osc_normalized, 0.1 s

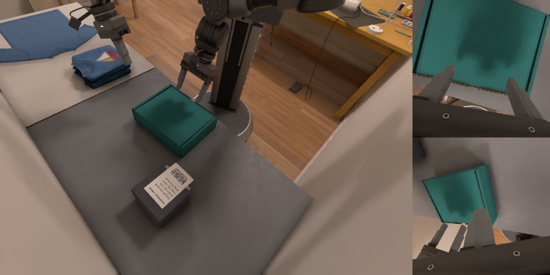R 577 -233 200, 14 40 -91, -30 -85 -42, 0. L 535 -34 116, 37 -17 -91, -28 -96 6, 80. Base. Camera 1035 168 625, -56 -13 -82, -36 93 10

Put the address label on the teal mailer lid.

[0.000, 0.000, 0.000, 0.000, 0.000, 0.000, 1.00, 0.044, 0.036, 0.036, -0.075, -0.010, 0.060, -0.41, 0.000, 0.000, 0.000]
